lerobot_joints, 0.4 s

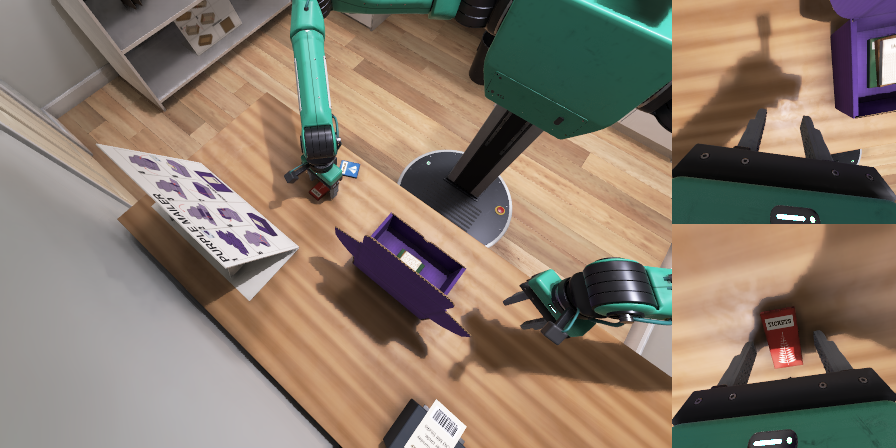R joints 89 56 -106 102 -94 73 -130, 572 -326 836, 0 0 -100, -5 -100 0, 75. L joints 96 53 -95 111 86 -79 38, 582 239 967, 19 -7 -98, -35 -94 0, 45. Torso joints 602. Base. Camera 864 -19 1628, -26 -23 -94, -65 76 -1
{"right_j1.pos": 89.0, "right_j2.pos": 55.8, "right_j3.pos": -106.1, "right_j4.pos": 102.0, "right_j5.pos": -94.5, "right_j6.pos": 73.5, "right_j7.pos": -130.2, "right_grip.pos": 69, "left_j1.pos": 95.6, "left_j2.pos": 52.9, "left_j3.pos": -95.3, "left_j4.pos": 111.1, "left_j5.pos": 85.6, "left_j6.pos": -78.8, "left_j7.pos": 38.4, "left_grip.pos": 41, "t1.pos": 601.9, "forward.pos": 0.0, "left.pos": 0.0, "turn_left.pos": 0.0}

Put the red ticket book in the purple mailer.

{"right_j1.pos": 88.8, "right_j2.pos": 55.8, "right_j3.pos": -106.1, "right_j4.pos": 101.9, "right_j5.pos": -94.7, "right_j6.pos": 73.3, "right_j7.pos": -130.1, "right_grip.pos": 69, "left_j1.pos": 95.6, "left_j2.pos": 52.9, "left_j3.pos": -95.3, "left_j4.pos": 111.1, "left_j5.pos": 85.6, "left_j6.pos": -78.8, "left_j7.pos": 38.4, "left_grip.pos": 41, "t1.pos": 601.9, "forward.pos": 0.0, "left.pos": 0.0, "turn_left.pos": 0.0}
